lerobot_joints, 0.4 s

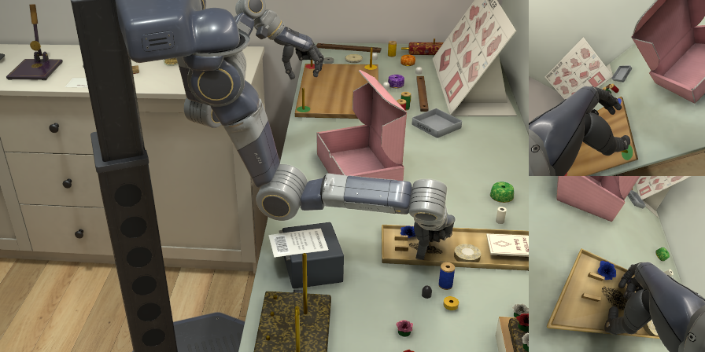R joints 17 26 20 69 28 -91 -85, 491 -315 2, 0 0 -100, 62 78 0, 23, tips 16 20 107, 16 73 108, 6 44 74, -10 40 66, -21 39 59. L joints 33 14 5 116 35 -99 -40, 426 316 173, 13 -4 -99, -94 30 -14, 50, tips 15 -14 124, 24 -79 125, 6 -79 126, -10 -40 66, -22 -39 60. Torso joints 650. Base. Camera -138 -1388 978, 21 82 -54, 96 -27 -4
{"right_j1.pos": 17.2, "right_j2.pos": 25.6, "right_j3.pos": 19.6, "right_j4.pos": 69.4, "right_j5.pos": 28.4, "right_j6.pos": -90.9, "right_j7.pos": -85.3, "right_grip.pos": 24, "right_thumb_x.pos": 16.3, "right_thumb_y.pos": 19.9, "right_thumb_z.pos": 106.8, "right_index_x.pos": 16.5, "right_index_y.pos": 73.0, "right_index_z.pos": 107.9, "right_middle_x.pos": 6.0, "right_middle_y.pos": 43.7, "right_middle_z.pos": 74.1, "right_ring_x.pos": -9.7, "right_ring_y.pos": 40.4, "right_ring_z.pos": 66.1, "right_little_x.pos": -21.3, "right_little_y.pos": 39.1, "right_little_z.pos": 59.3, "left_j1.pos": 32.8, "left_j2.pos": 13.8, "left_j3.pos": 5.0, "left_j4.pos": 116.3, "left_j5.pos": 35.0, "left_j6.pos": -98.9, "left_j7.pos": -40.4, "left_grip.pos": 52, "left_thumb_x.pos": 15.1, "left_thumb_y.pos": -14.0, "left_thumb_z.pos": 124.1, "left_index_x.pos": 23.8, "left_index_y.pos": -79.1, "left_index_z.pos": 125.5, "left_middle_x.pos": 6.0, "left_middle_y.pos": -79.0, "left_middle_z.pos": 125.7, "left_ring_x.pos": -10.0, "left_ring_y.pos": -40.1, "left_ring_z.pos": 65.8, "left_little_x.pos": -21.6, "left_little_y.pos": -39.2, "left_little_z.pos": 59.8, "t1.pos": 650.2, "forward.pos": 0.0, "left.pos": 0.0, "turn_left.pos": 0.0}

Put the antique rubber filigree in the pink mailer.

{"right_j1.pos": 17.2, "right_j2.pos": 25.5, "right_j3.pos": 19.7, "right_j4.pos": 69.3, "right_j5.pos": 28.6, "right_j6.pos": -91.0, "right_j7.pos": -85.5, "right_grip.pos": 18, "right_thumb_x.pos": 17.2, "right_thumb_y.pos": 22.9, "right_thumb_z.pos": 106.9, "right_index_x.pos": 18.1, "right_index_y.pos": 65.0, "right_index_z.pos": 107.9, "right_middle_x.pos": 6.0, "right_middle_y.pos": 43.9, "right_middle_z.pos": 74.5, "right_ring_x.pos": -9.7, "right_ring_y.pos": 40.4, "right_ring_z.pos": 66.2, "right_little_x.pos": -21.3, "right_little_y.pos": 39.1, "right_little_z.pos": 59.9, "left_j1.pos": 32.8, "left_j2.pos": 13.9, "left_j3.pos": 5.0, "left_j4.pos": 116.3, "left_j5.pos": 35.0, "left_j6.pos": -99.0, "left_j7.pos": -40.4, "left_grip.pos": 52, "left_thumb_x.pos": 15.1, "left_thumb_y.pos": -14.0, "left_thumb_z.pos": 124.1, "left_index_x.pos": 24.0, "left_index_y.pos": -79.0, "left_index_z.pos": 125.0, "left_middle_x.pos": 6.0, "left_middle_y.pos": -78.9, "left_middle_z.pos": 125.7, "left_ring_x.pos": -10.1, "left_ring_y.pos": -39.9, "left_ring_z.pos": 65.7, "left_little_x.pos": -21.6, "left_little_y.pos": -39.4, "left_little_z.pos": 59.1, "t1.pos": 650.2, "forward.pos": 0.0, "left.pos": 0.0, "turn_left.pos": 0.0}
